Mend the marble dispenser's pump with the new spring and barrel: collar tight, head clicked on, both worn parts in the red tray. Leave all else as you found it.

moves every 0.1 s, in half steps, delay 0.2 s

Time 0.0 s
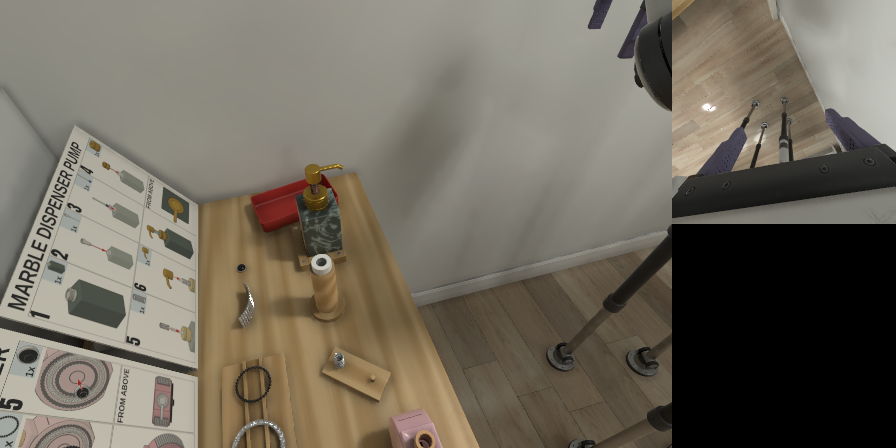C548 R610575413499600500506500600110e578542331

hold
B504500499
B514499498
B528498496
B542496495
B553496493
B561495492
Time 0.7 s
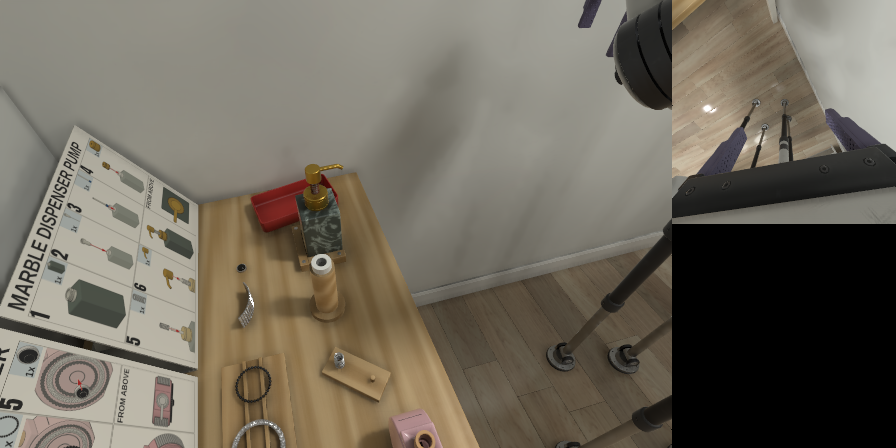C548 R604575414499600500506500600110e573542333

B565495491
B566494492
B562495492
B555496493
B545497494
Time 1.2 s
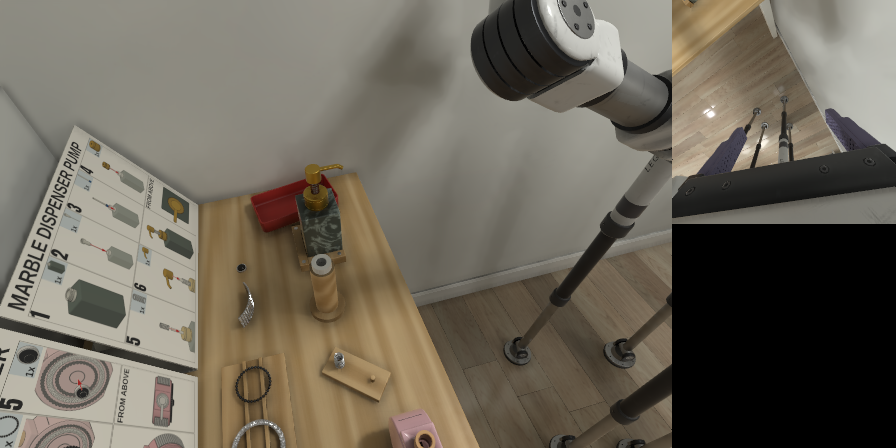C548 R574575422500600500509500600110e542542341

B533497496
B519498497
hold
hold
hold
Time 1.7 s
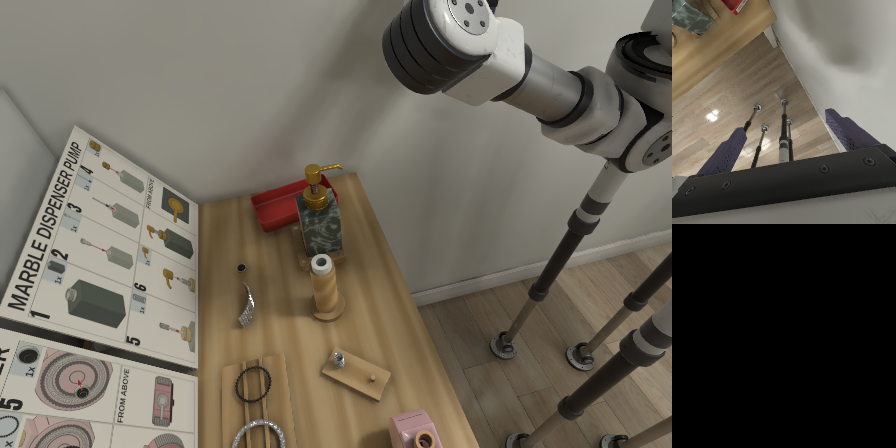C548 R557575427500600500511500599110e521542347

hold
hold
hold
hold
R472508483500498500460
R441516464498496499460
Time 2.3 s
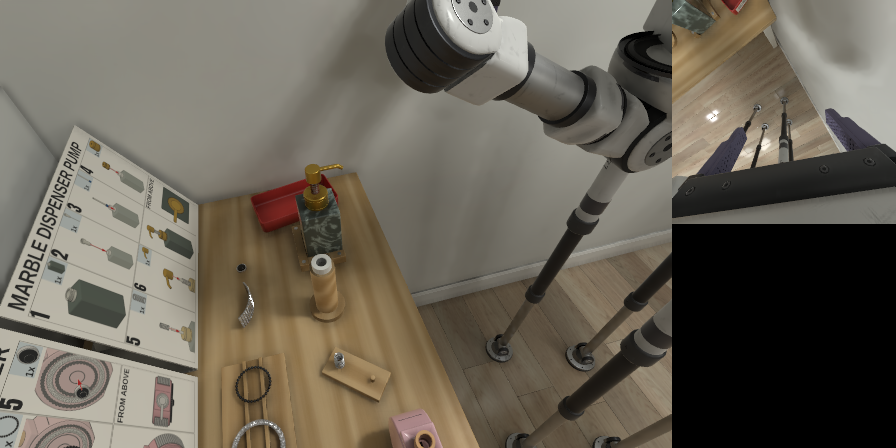C548 R557575427499600500511500599110e521542347

R418522449498496499460
R412524447500496500460e510534422
R409526444500494500463e524520414
R408526443500494500500e526518421
R408526443500494500500e531508428
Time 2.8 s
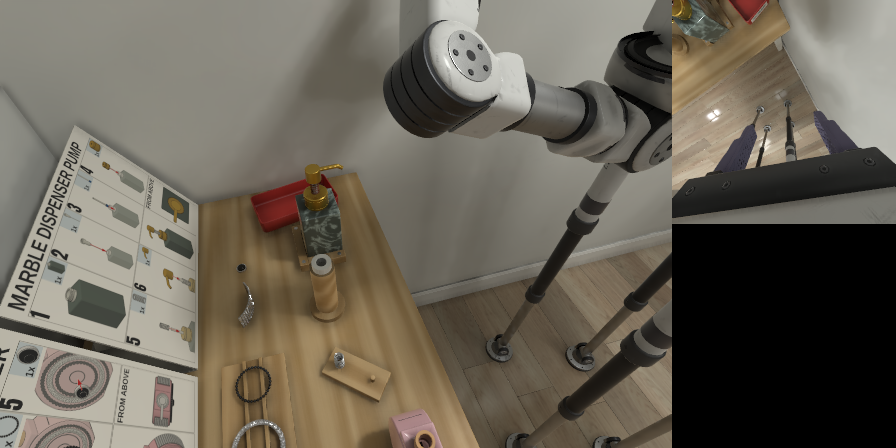C548 R543579418500600500508500600073e521550335

R408526443e530510439
R409524444499494502500e532502446
R409524444499494502500e530500455
R408524443499494502500e522508462
R408526443502496501500e513520470
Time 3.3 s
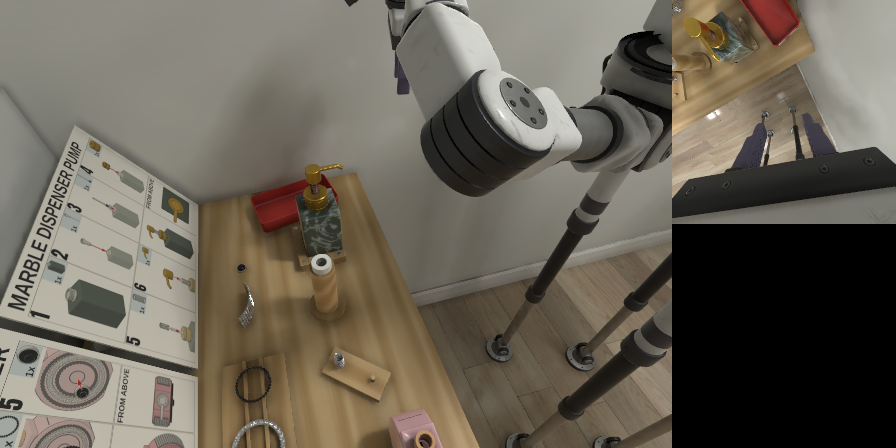C548 R519585404501600500503500600050e528553317

R408528446502494501500e508522476
R408526446499494502500e514500483
R409524444499494502500e511494489
R412526447e503506492
R428532456500496500500
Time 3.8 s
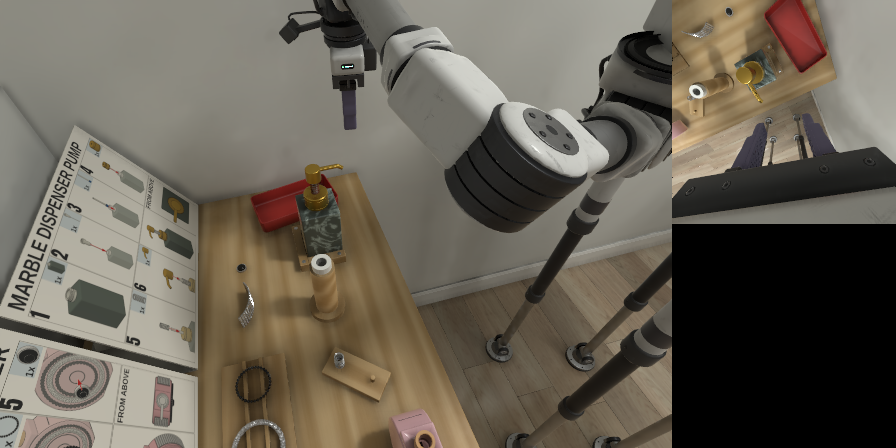C548 R495592390501600500498500600050e532556310

R445536470
R470526484499498502500
R489514494
R500506500
hold
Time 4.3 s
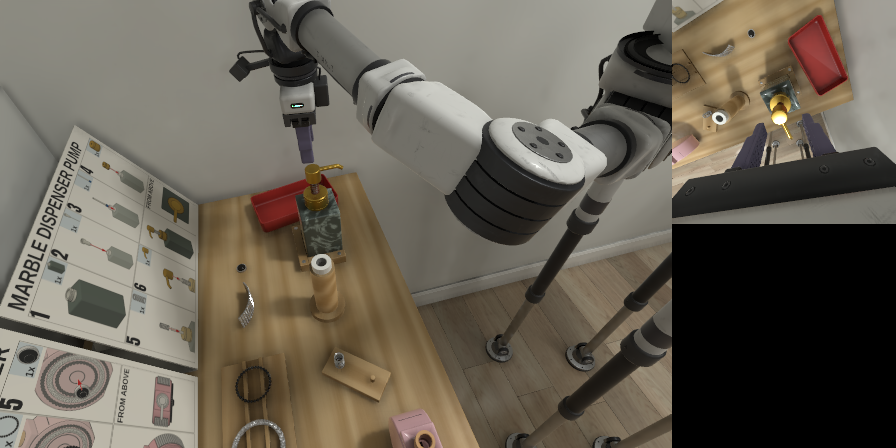C548 R479599380501600500496500600050e532559309

hold
hold
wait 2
R505522494
R510544487
R509552489
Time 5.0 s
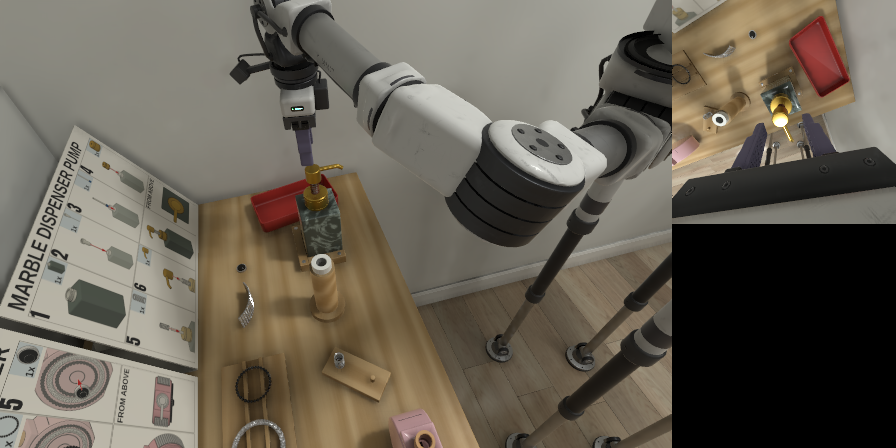C548 R479600380500600500495500600050e532559309

R504542498502500501500
R502532501
R500524500
R500514500
hold
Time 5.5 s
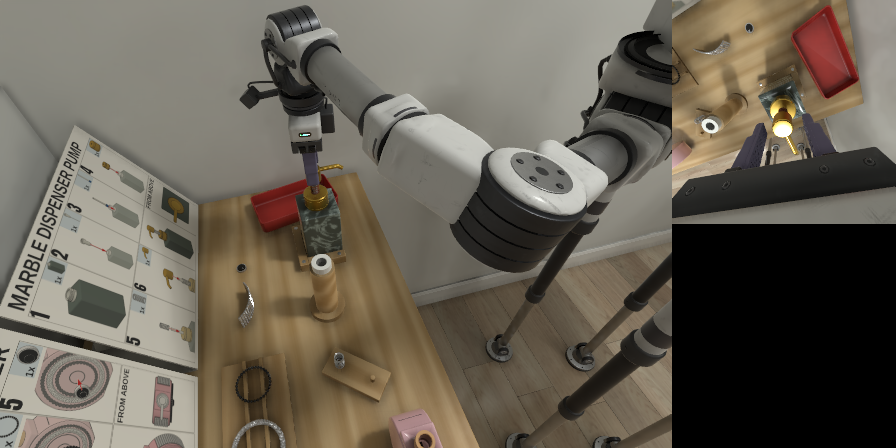C548 R480610379500600500495500600050e533565305

hold
R500500500500500500460
R500500500500500500460
R500500500500500500460
R500500500500500500460
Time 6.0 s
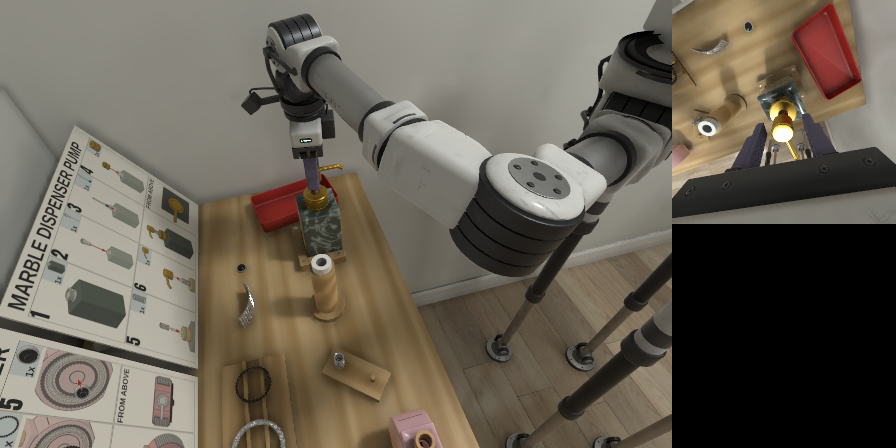C548 R480612379500600500495500600049e533566305

R500500500500500500472
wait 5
R500482500
R498466499
R500462500
R500472500
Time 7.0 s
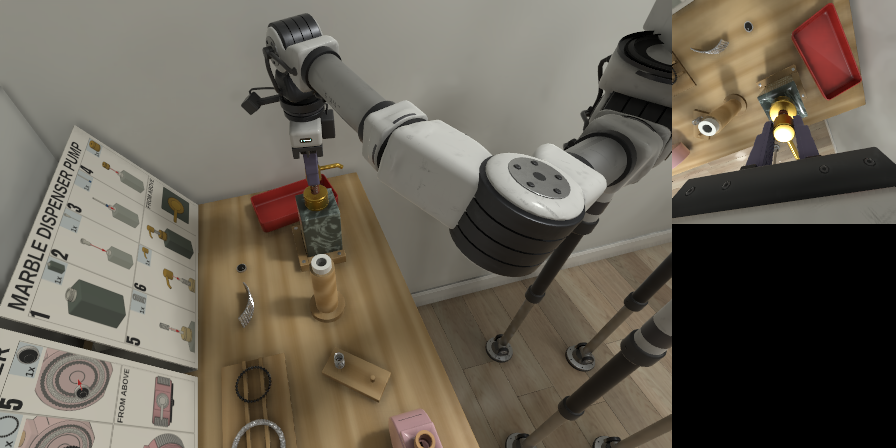C548 R480611379500600500495500600027e533565305

R500478500
R500478500
hold
hold
hold
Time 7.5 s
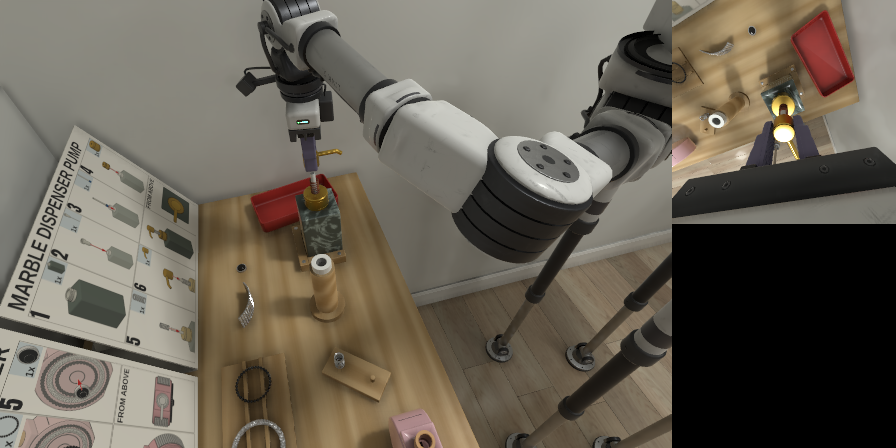C548 R480604379500600500495500600027e533562306

hold
R516500482
R534506463
R550524445
R559546437
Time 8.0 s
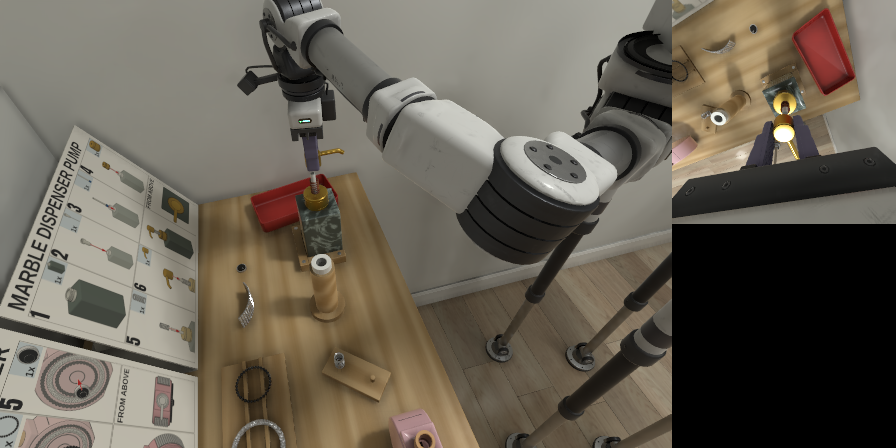C548 R482603376500600500495500600027e534561305

R562560434
R562562434
R559566437
R556574442
R542586456
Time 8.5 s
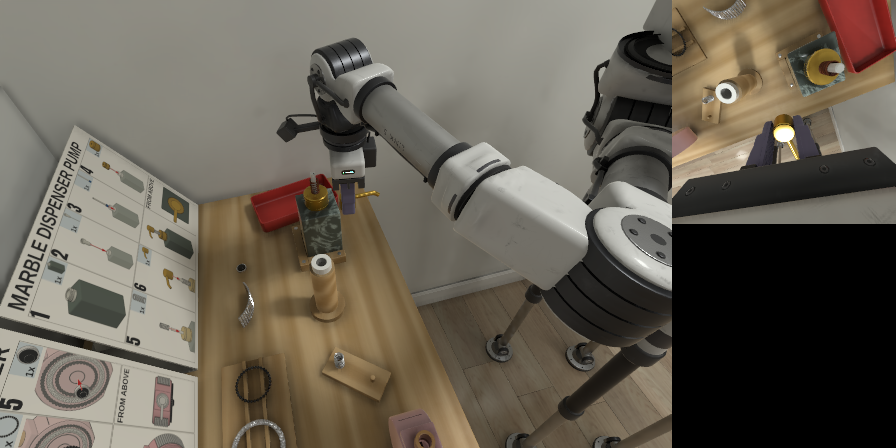C548 R497616360499600500495500600027e549568289

R529598469
R514606485
R505606497
R500602500
R500590500500500500500
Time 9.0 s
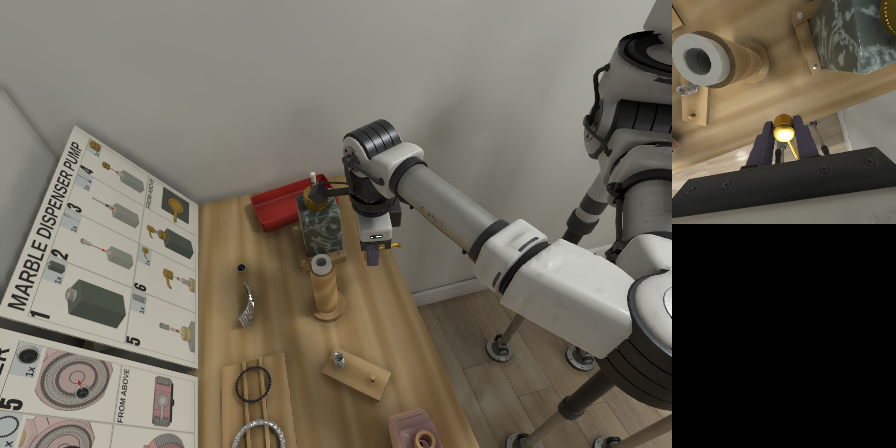C548 R504640351500600500495500600027e562581281

R500568500
R502544501
R500528500
R500522500
R500514500
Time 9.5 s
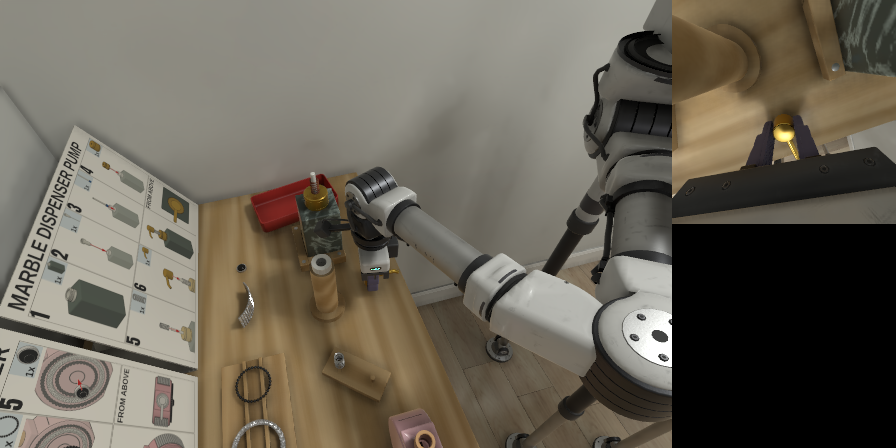C548 R504658352500600500495500600027e562590281

hold
hold
R500504500500500500518
hold
hold
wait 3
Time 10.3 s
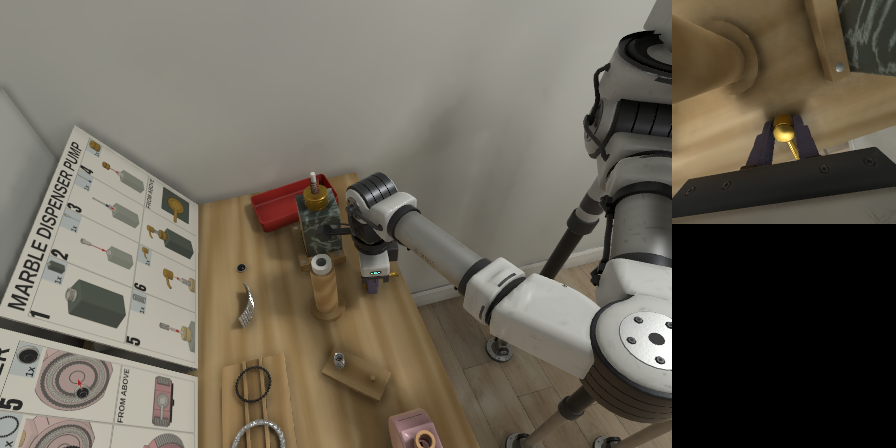C548 R504660351500600501495499600027e562592281

hold
hold
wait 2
R500466500
R500432500500496500500e502470497
R500406500500486500500e502460497
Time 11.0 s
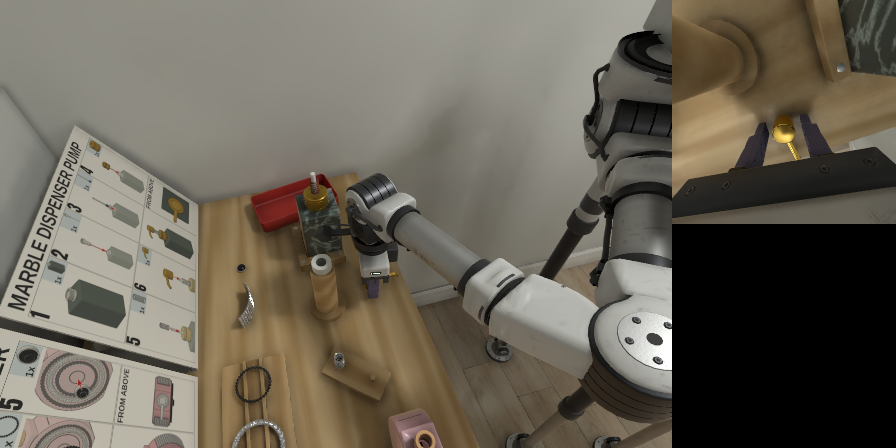C548 R504660352500600500495500600045e562592281

R500398500498476499500
R498394499498470499500
R497394500500468500490
R491396508501468498500
R482400519501468498500
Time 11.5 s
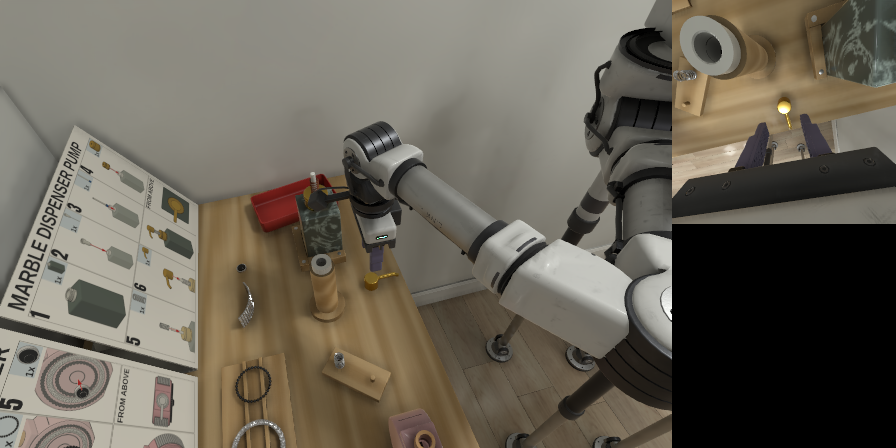C548 R504636352500600500478500598045e562581281

R465412539500468500500
R449426552500468500500
R441440563500468500500
R437448568500468500500
R436452569500468500500
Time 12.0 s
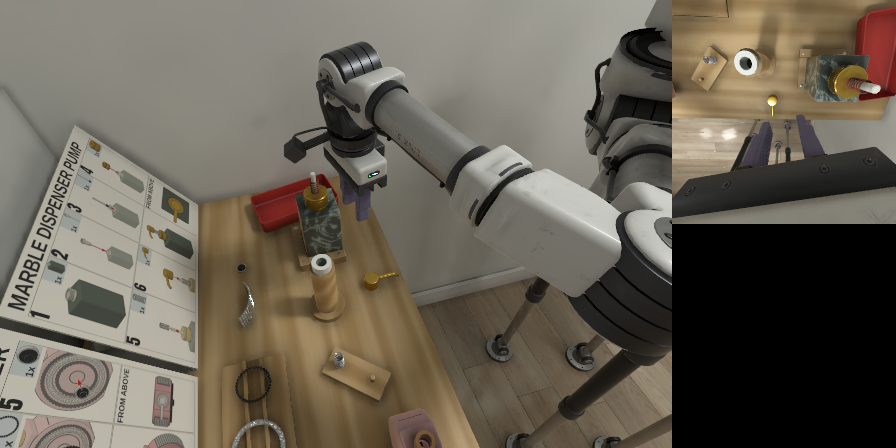C548 R497613360500600500452500588035e553567287

R435456566500470500500
R446480557500474500500
R460504542499480502500
R479514524499488502500
R491510508
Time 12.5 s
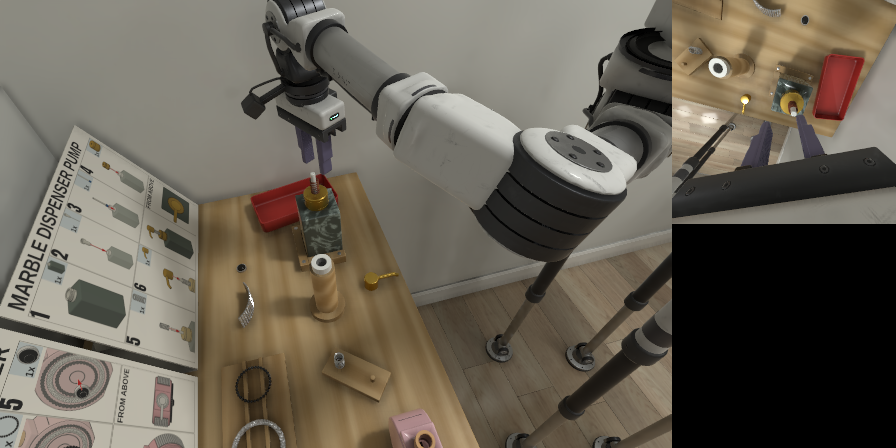C548 R482604377501600500431500572035e536558303

R499506502
R500502500502500501500
hold
hold
hold
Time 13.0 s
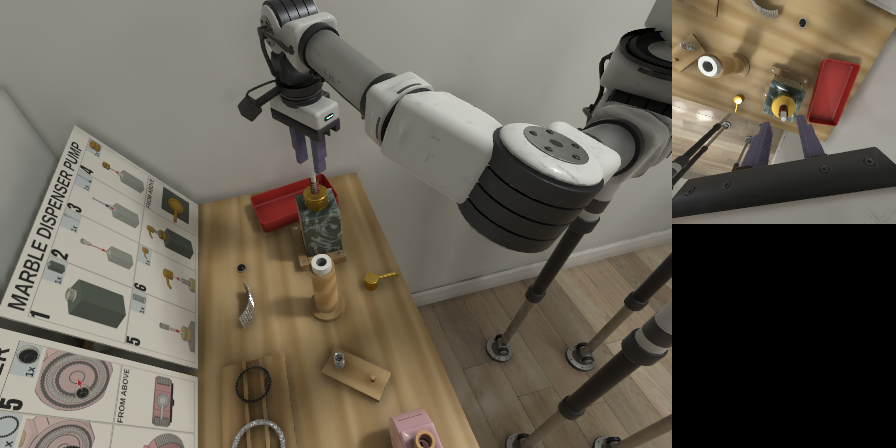C548 R480605379500600500428500570035e534558306

hold
R501512498
R500528497
R500552497
R500566500
R502556501
R500534500
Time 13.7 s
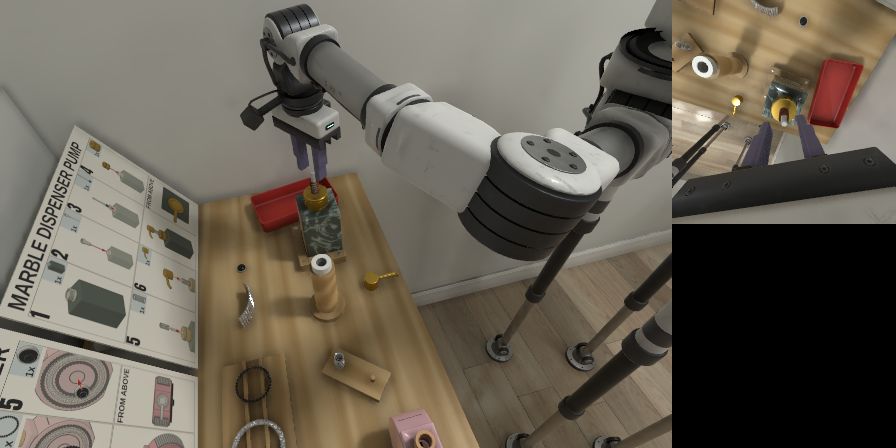C548 R480611378500600500428500570035e534561305

R500514500
hold
R500500500
R500498500500500500478
hold
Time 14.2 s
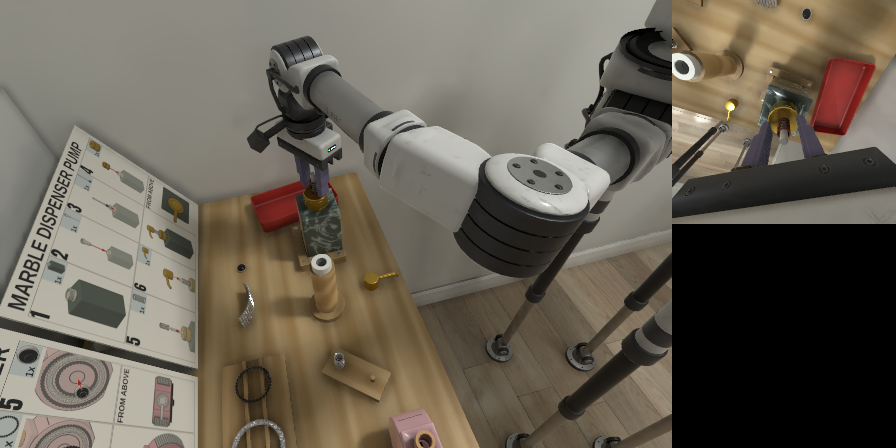C548 R480619378500600500428500570035e533565304

R500500500
hold
hold
hold
hold
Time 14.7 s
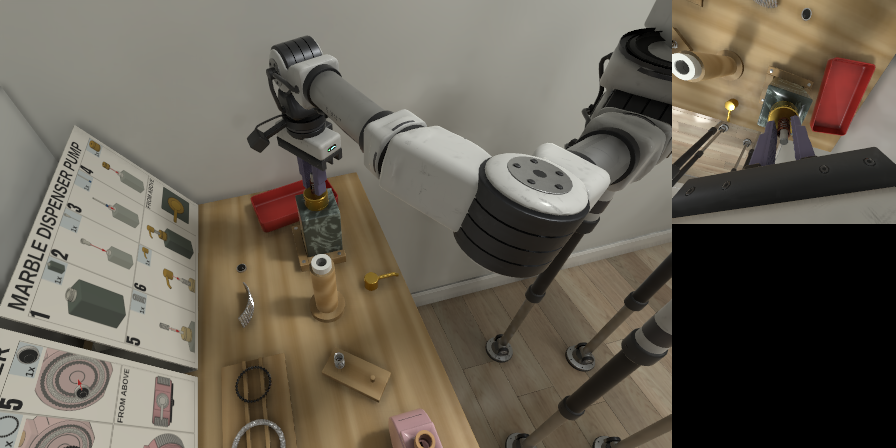C548 R480619378500600500428500570016e533565304

hold
R500500500500500500495
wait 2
R498462499
R497424500500498500500
R490400510500490500500
R481412521498480499500
R460470538498468499500
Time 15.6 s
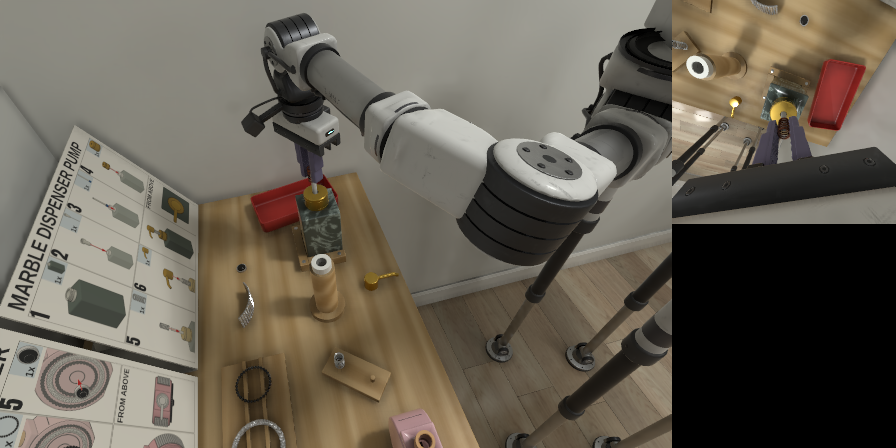C548 R479609378500600500427500569016e534561305

R444536552500462500500
R438578560500460500500
R439588559499460502500
R443590557499458502500
R448594551500458503500
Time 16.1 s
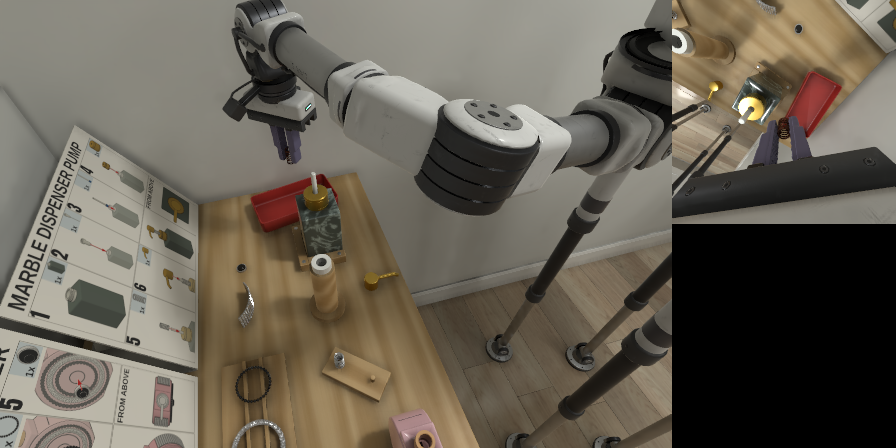C548 R468611390501600500411501545016e525559317

R458604541500458503500
R469610529500460503500
R484602518500468503500
R494584508499476502500
R500552500500486500500
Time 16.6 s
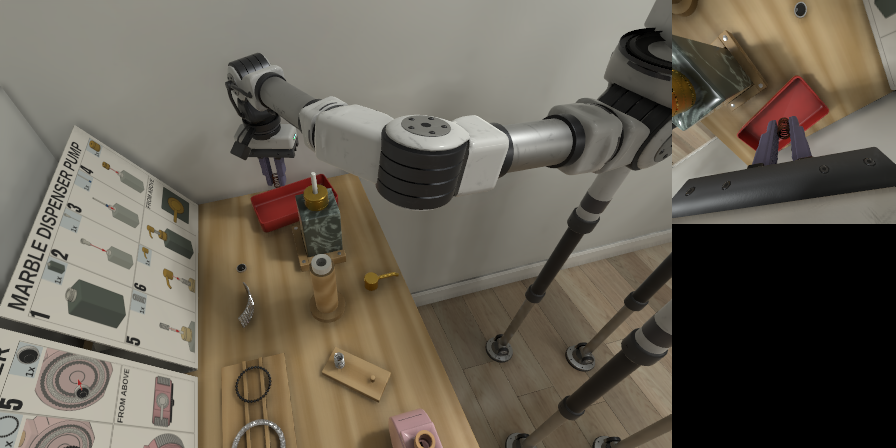C548 R457636401500600500401500510016e516570331

R500524500
hold
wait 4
R503500500
hold
hold
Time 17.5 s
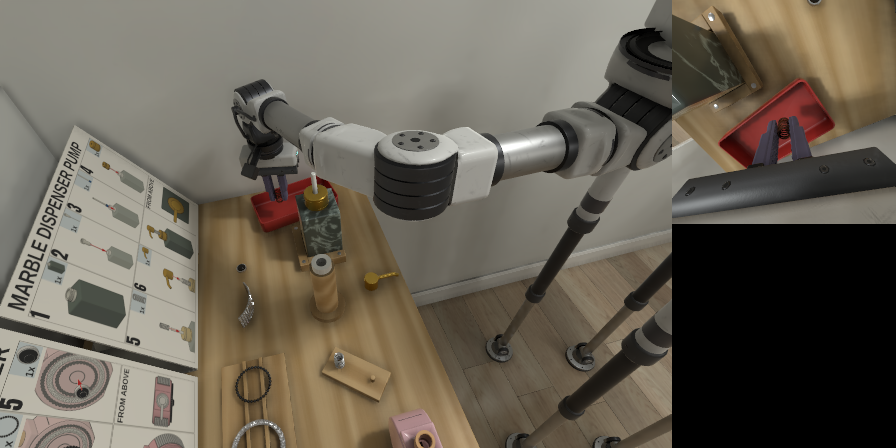C548 R457645401500600500400500502016e515576332

hold
R500514497
R498532496
R498554496
R500562500
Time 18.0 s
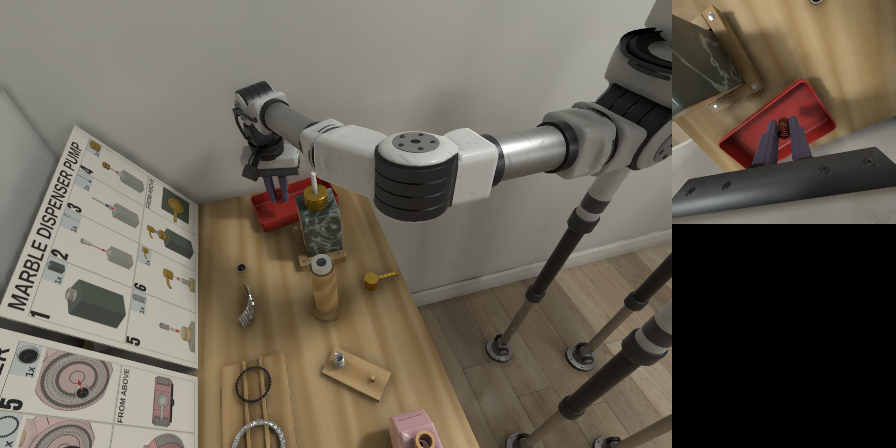C548 R457647401500600500400500502016e515576332

R502552501
R500530500
R500512500
hold
hold
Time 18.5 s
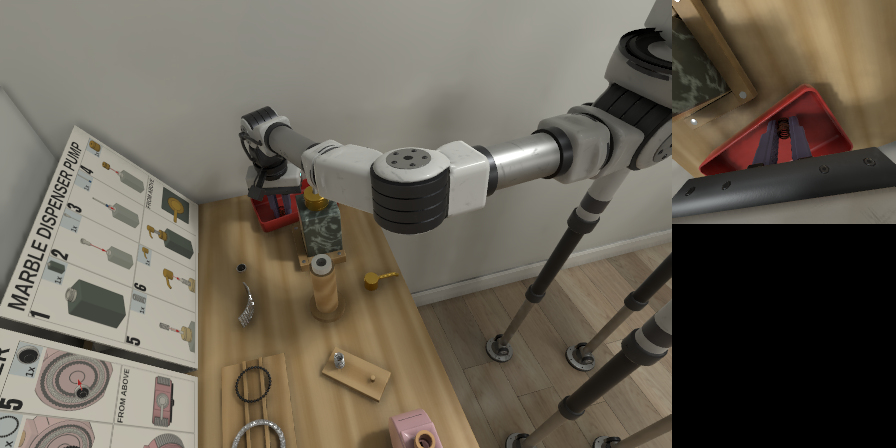C548 R457658401500600500400500502016e514582332

R500502500500500500512
hold
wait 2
R500502500
hold
hold
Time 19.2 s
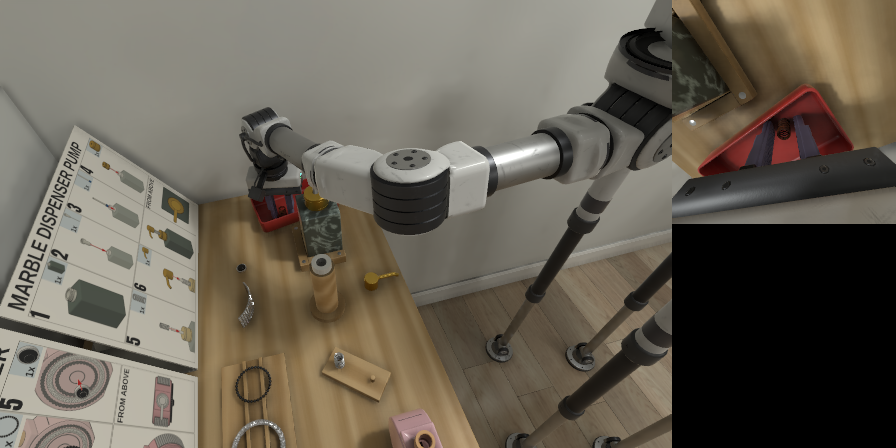C548 R457658401500600500400500502028e514582332

hold
R500464500500504500500
R500428500500512500500
R498406499500540500500
R500412500500572500500
R502414497501590498500
R509416492501594498536
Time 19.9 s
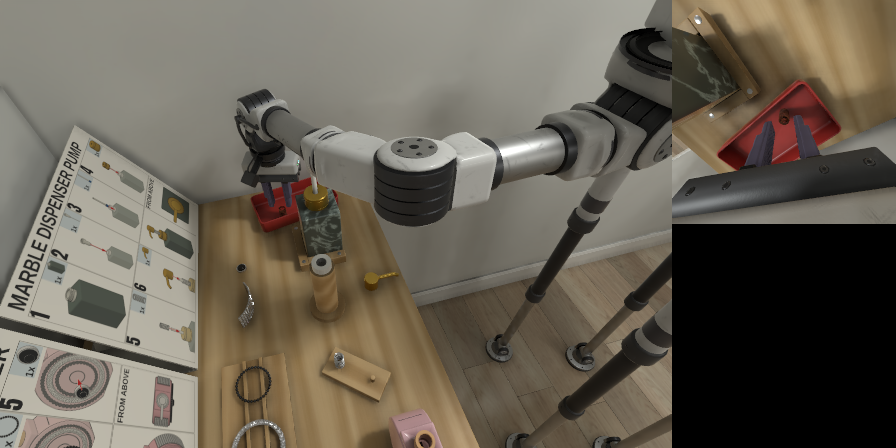C548 R457647401500600500401500514028e515577332

R518420481501594498500
R527426473500596500500
R538436464500596500500
R546444457501594498500
R551450451501594498500
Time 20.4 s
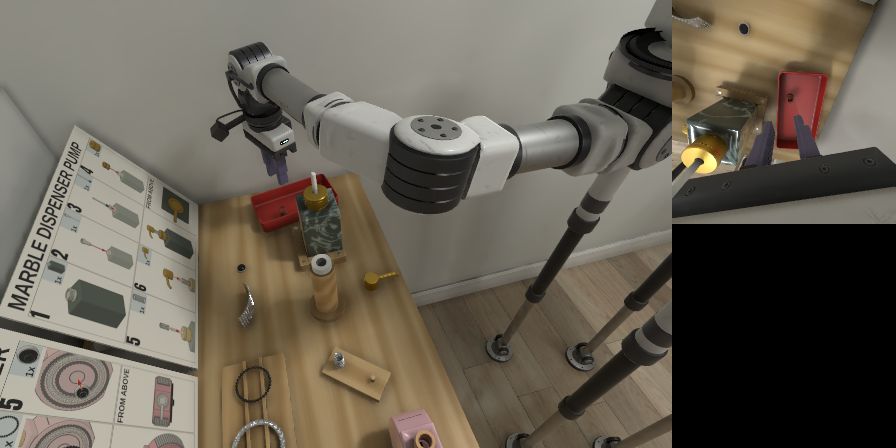C548 R460626397500600500443500582028e518568327

R552454449501594498500
R552454449500594500500
R550458453498590499500
R544476460498572499500
R535498469500550497500
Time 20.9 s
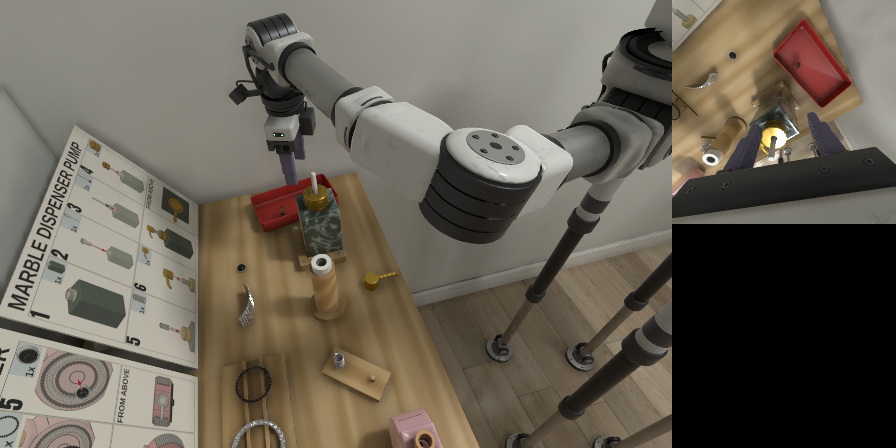C548 R473613385500600500522500597064e527564312

R519510482501526498500
R507510495
R500508500
hold
hold
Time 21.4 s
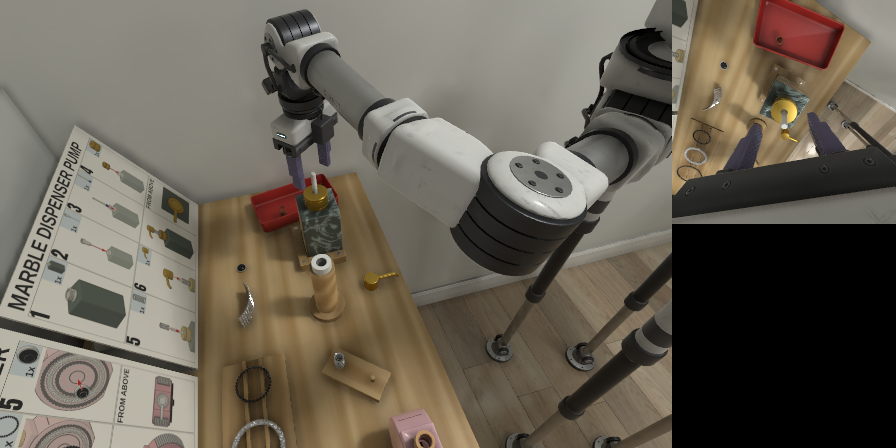C548 R480611378500600500558500581064e533565305

hold
hold
R500524500
R500546500
R500562500
R500560500
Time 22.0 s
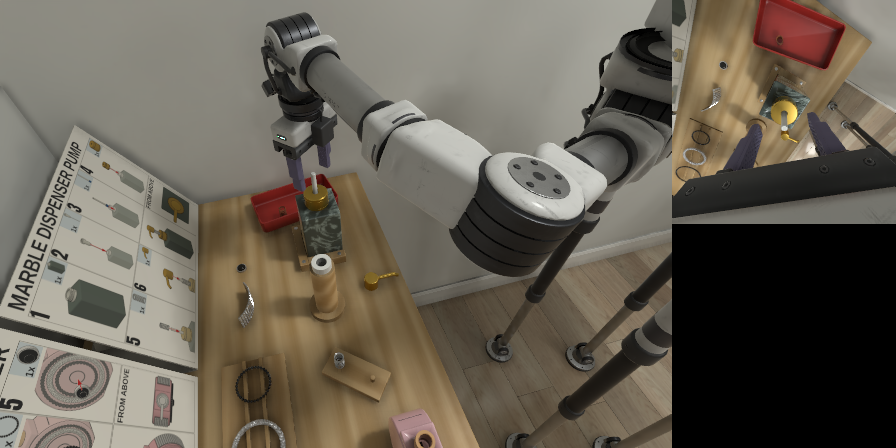C548 R480613378500600500558500582064e532566305

R500548500
R500530500
R502514501
hold
hold
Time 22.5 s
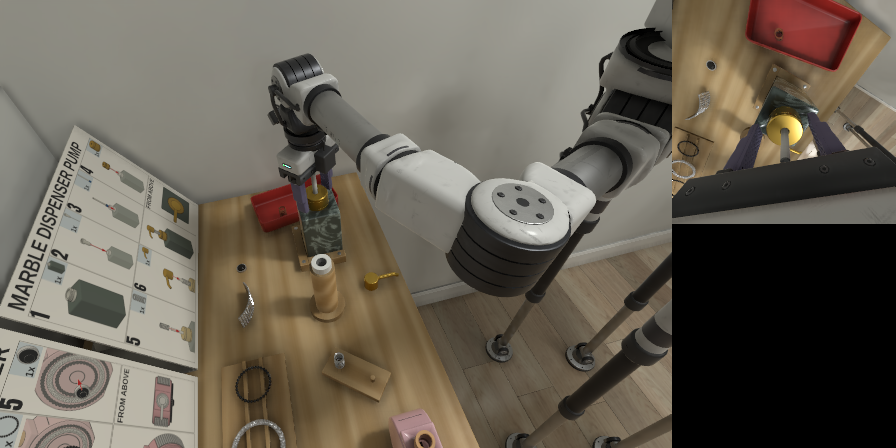C548 R480626378500600500558500582064e532572304

R500500500500500500460
R500500500500500500460
R500500500500500500460
hold
R500500500500500500460
R500500500500500500490
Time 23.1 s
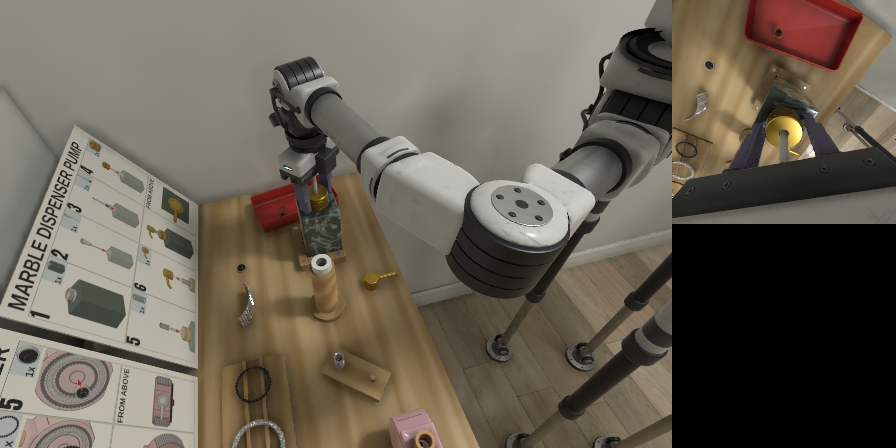C548 R480626378500600500558500582047e532573304

R500500500500500500490
R500500500500500500490
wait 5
R500498500500456500500
R500498500498410499500
R500498500498388499500
R500498500497386500500
R500498500497386500500
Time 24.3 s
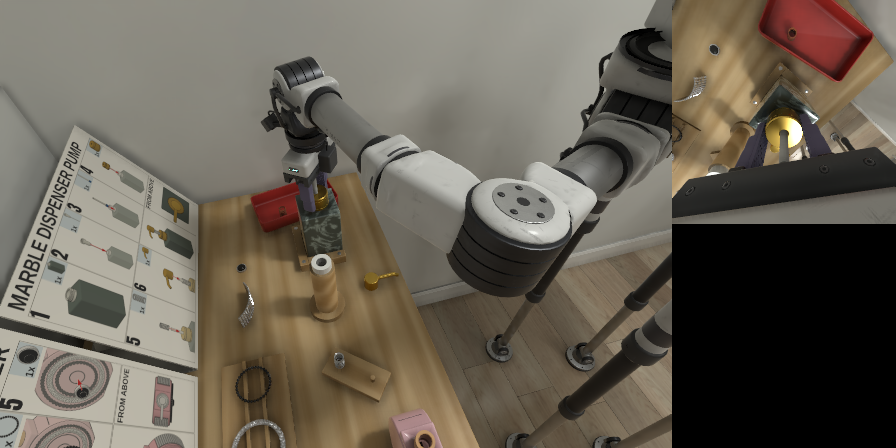C548 R480626378500600500531500595044e532571304

R500498500497386500500
R500498500497386500500
R500498500497384500500
R500498500498384499500
R498498499498386499500
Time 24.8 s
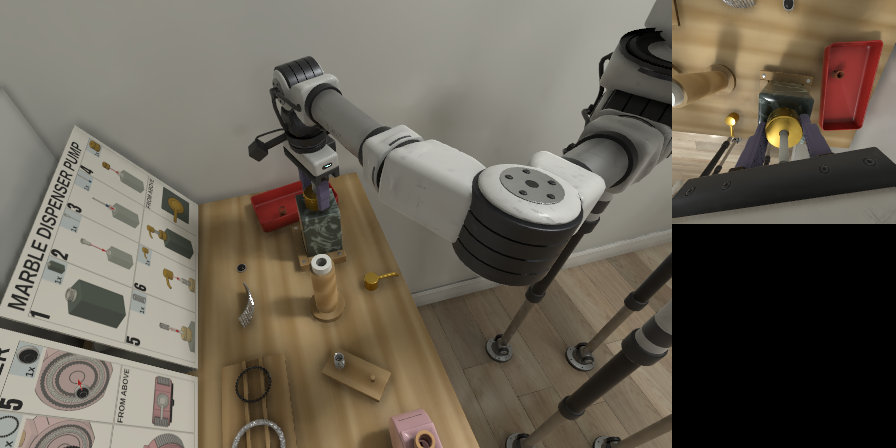C548 R480626378500600501437499577044e533567304

R500498500498386499500
R500498500498384499500e501482506
R500498500498384499500
R498498499498386499500
R498498499498386499500
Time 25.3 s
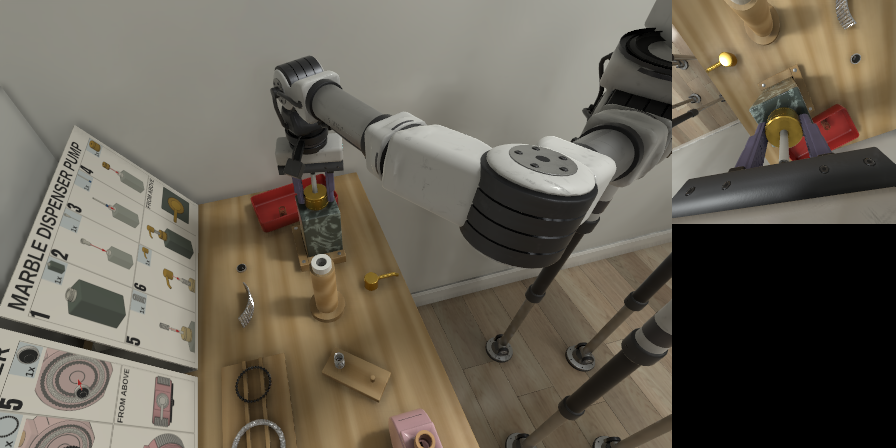C548 R480626378499600501401499487044e534562305

R500498500498386499500
R500498500498384499500
R500498500498386499500e501478508
R498498499498386499500e499500502
R498498499498386499500e499502502
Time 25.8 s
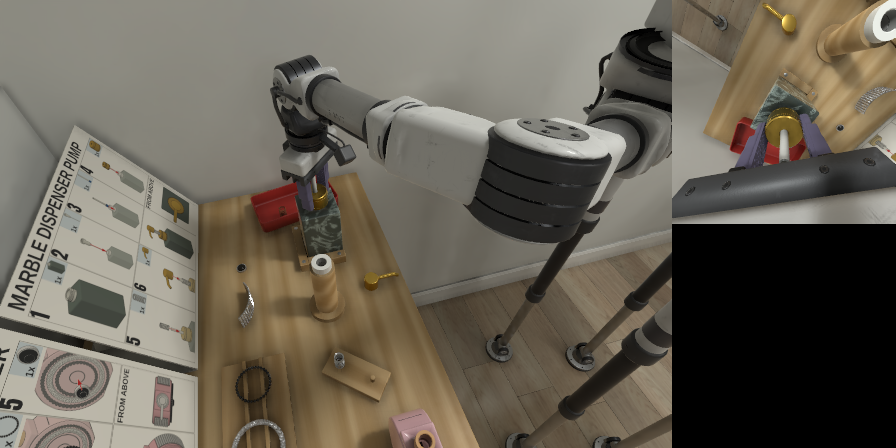C548 R480626378500600500459500409044e535555306

R498498499497384500500e500496503
R500498500497384500500e498504499
R500498500499386502500
R498498499499386502500e500494503
R498498499498386499500e497506500
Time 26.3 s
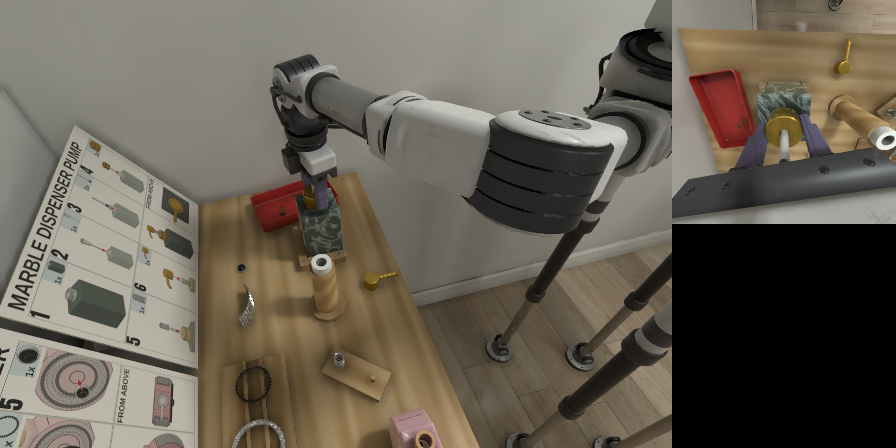C548 R480626378500600500555500417044e535555307

R498498499498388499500
R498498499498410499500
R498498499499436502500e502488504
R498498499499466502500
R498498499500486500500
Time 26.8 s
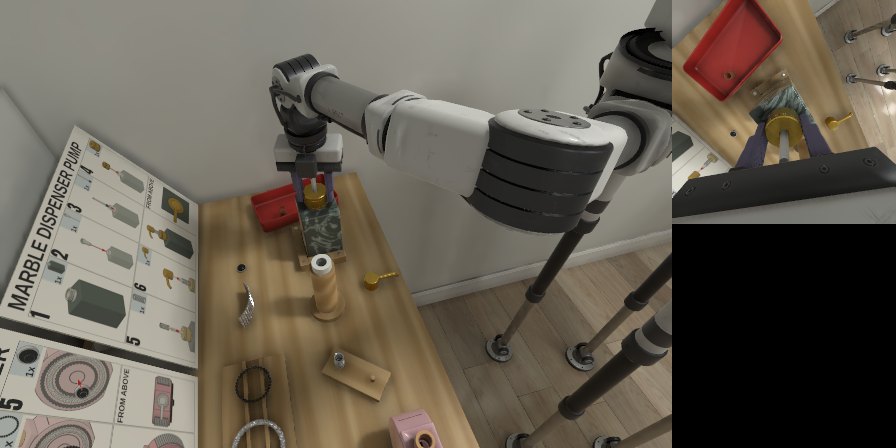C548 R480625378500600500600500496044e535554307

hold
hold
R498498499500502500512
hold
hold
hold
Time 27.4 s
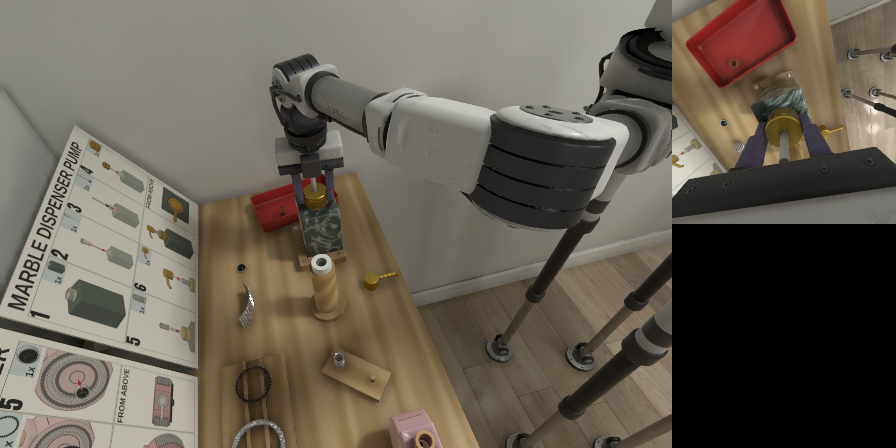C548 R480625378500600500599500512044e535554307

hold
hold
R500502500500508500500
R502500501500544500500
R502500501500586500500
